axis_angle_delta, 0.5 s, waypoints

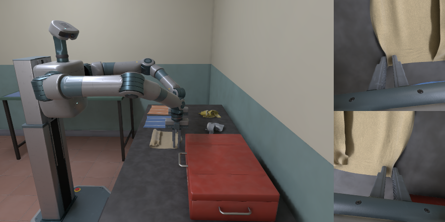R 690 -67 13, -1 4 -100, 100 0 -1, 16. L 700 144 13, -1 -4 -100, -100 0 1, 15. Base. Camera 685 -1274 625, -4 95 -31, 100 4 -1

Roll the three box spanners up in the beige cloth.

right position: -0.7 0.0 -0.2; rotation: -0.87 0.48 -0.06 0.1; gripper: 0.6
left position: -0.7 0.0 -0.3; rotation: 0.65 0.76 -0.06 0.2; gripper: 0.4
base: 0.0 0.0 0.0
